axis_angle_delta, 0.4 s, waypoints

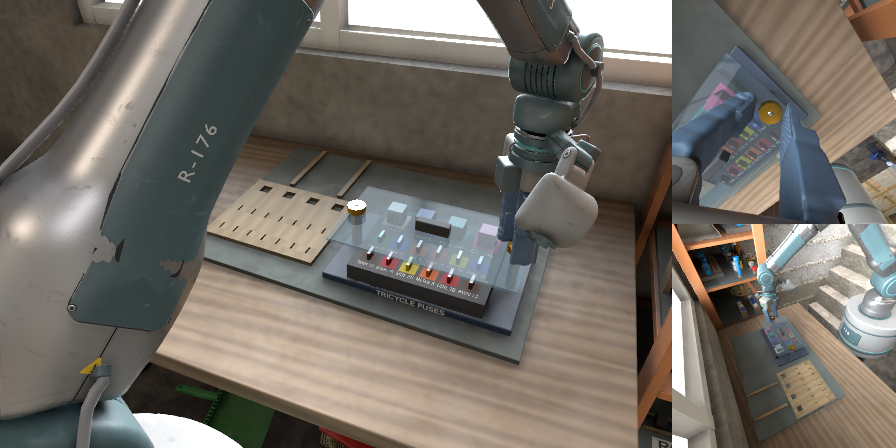R 553 -221 98, -9 -5 -99, -87 -48 10, 35. Base. Camera -29 -254 559, 71 37 -60, 44 -90 -4

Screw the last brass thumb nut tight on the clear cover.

position: 0.3 0.0 -0.1; rotation: -0.04 0.02 1.00 7.0; gripper: 0.0
base: 0.0 0.0 0.0
